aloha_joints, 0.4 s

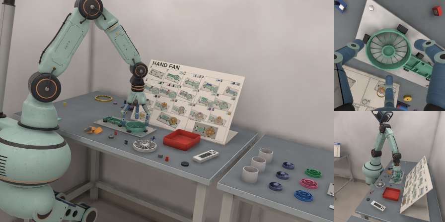R joints 35 15 121 10 35 -132, 313 -232 50, 1 -1 -100, 1 100 -1, 104, tips 0 -60 147, 52 30 147, -52 30 147. Torso joints 168. Base. Camera -1092 -1137 646, 84 44 -30, 49 -87 9
[0.607, 0.255, 2.107, 0.177, 0.615, -2.306, 0.73, 0.000, -0.060, 0.147, 0.052, 0.030, 0.147, -0.052, 0.030, 0.147, 0.168, 0.000, 0.000, 0.000]

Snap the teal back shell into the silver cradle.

[0.592, 0.223, 2.108, 0.165, 0.652, -2.147, 0.57, 0.000, -0.048, 0.147, 0.042, 0.024, 0.147, -0.042, 0.024, 0.147, 0.168, 0.000, 0.000, 0.000]
